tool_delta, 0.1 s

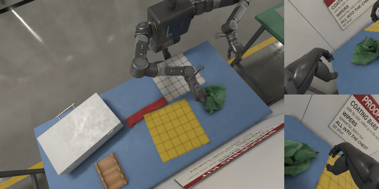R 323 1029 382, 18 95 -26, 51 -31 -80, 30, tips 15 26 124, 24 72 126, 7 71 125, -10 40 65, -21 39 59. L 569 981 647, 14 92 -36, -34 39 86, 44, tips 15 -18 125, 23 -77 126, 6 -76 125, -10 -40 66, -21 -39 59. Base. Camera 2019, -6 92 38, 100 6 0

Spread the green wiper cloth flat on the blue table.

R510529525504499503502t499497501i500498500m500501501r500500500l500500501 L499495492501503505501t500500500i500500500m500500500r500500500l500500500 B500500500
